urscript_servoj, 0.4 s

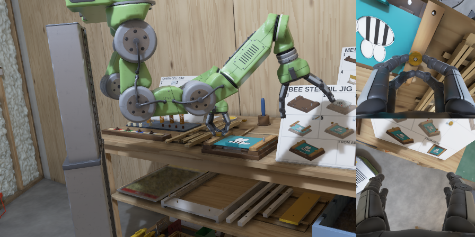R joints 0 -5 81 55 57 -144 85, 580 -197 246, 34 0 -94, 83 -47 30, 126, tips 18 -74 147, 18 74 147, -18 74 147, -18 -74 147. L joints 16 -28 75 62 125 142 79, 435 303 64, 0 0 -100, -87 49 0, 23, tips 18 19 146, 18 -20 147, -18 -6 142, -18 5 142. Torso joints 758. Base. Camera 33 -1184 461, 14 97 -20, 98 -17 -10
servoj([-0.0006, -0.0855, 1.4066, 0.9679, 0.9972, -2.5176, 1.4866]) # right
rq_move(0) # right
set_thumb([0.018, -0.074, 0.147]) # right
set_index([0.018, 0.074, 0.147]) # right
set_middle([-0.018, 0.074, 0.147]) # right
set_ring([-0.018, -0.074, 0.147]) # right
servoj([0.2871, -0.4869, 1.3118, 1.0891, 2.1769, 2.4708, 1.3831]) # left
rq_move(209) # left
set_thumb([0.018, 0.019, 0.146]) # left
set_index([0.018, -0.020, 0.147]) # left
set_middle([-0.018, -0.006, 0.142]) # left
set_ring([-0.018, 0.005, 0.142]) # left
set_torso([0.758])
set_base([0.000, 0.000, 0.0000])

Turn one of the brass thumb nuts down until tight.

servoj([-0.0011, -0.0852, 1.4084, 0.9664, 0.9981, -2.5187, 1.4879]) # right
servoj([0.2517, -0.5178, 1.4276, 0.9506, 2.2544, 2.3684, 0.5794]) # left
rq_move(238) # left
set_thumb([0.018, 0.014, 0.144]) # left
set_index([0.018, -0.009, 0.143]) # left
set_middle([-0.018, -0.011, 0.144]) # left
set_ring([-0.018, 0.010, 0.143]) # left
set_base([0.000, 0.000, 0.0004])
